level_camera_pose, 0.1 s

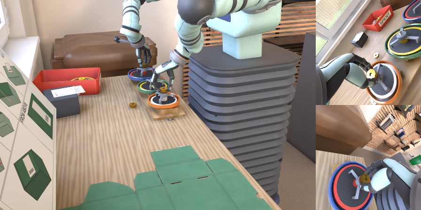R -71 437 1385, 0 100 0, 54 -1 84, 23, tips 12 21 104, 20 56 105, 5 56 105. L 12 438 1088, 0 100 0, 100 0 2, 23, tips 13 -19 104, 20 -55 105, 6 -55 105. Base. Camera 529, -1 42 91, 100 2 0
R482609596500600500554499584023t500500500i500500500m500500500 L503610522500600500600500502023t500500500i500500500m500500500 B500500500

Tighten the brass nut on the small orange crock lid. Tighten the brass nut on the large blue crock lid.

R482609596501600500581499558008t503516496i499489498m500493498 L503610522500600500594500465008t501486496i499507498m499509497
